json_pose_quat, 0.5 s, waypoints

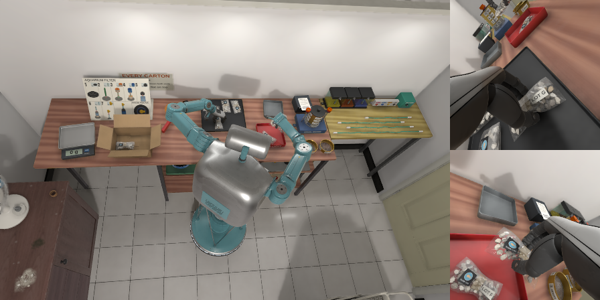R 616 9 130, 0 0 -100, 100 -2 0, 25, tips 15 24 124, 21 63 125, 4 65 125. L 443 385 19, 0 0 -100, -68 73 0, 30, tips 15 -20 125, 21 -64 125, 4 -65 125. Base. Camera -603 -212 1734, 45 22 -87, 58 -81 10
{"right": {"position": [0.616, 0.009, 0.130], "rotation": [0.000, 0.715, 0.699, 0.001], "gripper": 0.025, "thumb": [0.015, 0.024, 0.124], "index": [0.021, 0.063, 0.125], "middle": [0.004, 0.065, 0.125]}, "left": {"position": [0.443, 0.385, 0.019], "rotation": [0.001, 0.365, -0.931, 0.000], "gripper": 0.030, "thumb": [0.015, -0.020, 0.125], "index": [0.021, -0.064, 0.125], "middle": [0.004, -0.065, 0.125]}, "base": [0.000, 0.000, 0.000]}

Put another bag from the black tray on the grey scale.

{"right": {"position": [0.615, 0.011, 0.174], "gripper": 0.010, "thumb": [0.016, 0.029, 0.123], "index": [0.020, 0.060, 0.124], "middle": [0.004, 0.064, 0.125]}, "left": {"position": [0.442, 0.378, 0.062], "rotation": [0.001, 0.380, -0.925, 0.000], "gripper": 0.011, "thumb": [0.015, -0.029, 0.123], "index": [0.021, -0.059, 0.124], "middle": [0.004, -0.062, 0.125]}}
